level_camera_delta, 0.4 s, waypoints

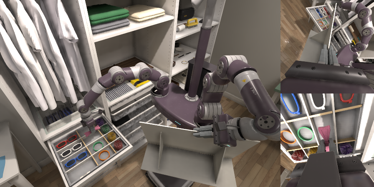R -356 873 702, 2 100 2, -63 0 78, 16. L 196 498 376, -63 65 42, 18 -41 90, 7. Base. Camera 959, -2 63 78, 100 4 0

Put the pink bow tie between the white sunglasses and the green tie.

R489514486499500501496 L501499501500500500493 B500500500
